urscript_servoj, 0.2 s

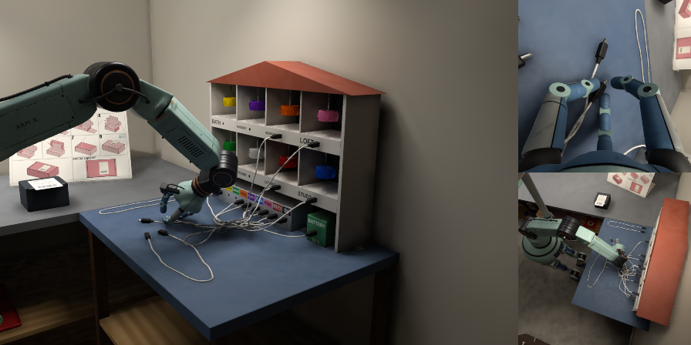R joints 1 52 72 -134 -77 102, 509 161 19, -30 70 -65, 67 64 38, 20, tips 0 -16 145, 17 10 147, -15 10 146. Torso joints 208. Base. Camera -17 -975 454, 58 78 -24, 80 -59 1
servoj([0.0247, 0.9019, 1.2633, -2.3439, -1.3483, 1.7739])
rq_move(219)
set_thumb([0.000, -0.016, 0.145])
set_index([0.017, 0.010, 0.147])
set_middle([-0.015, 0.010, 0.146])
set_torso([0.208])
set_base([0.000, 0.000, 0.0000])

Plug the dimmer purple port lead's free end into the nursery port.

servoj([0.0263, 0.9052, 1.2617, -2.3479, -1.3452, 1.7701])
rq_move(202)
set_thumb([0.000, -0.027, 0.149])
set_index([0.016, 0.009, 0.147])
set_middle([-0.019, 0.009, 0.147])
set_base([0.000, 0.000, -0.0001])
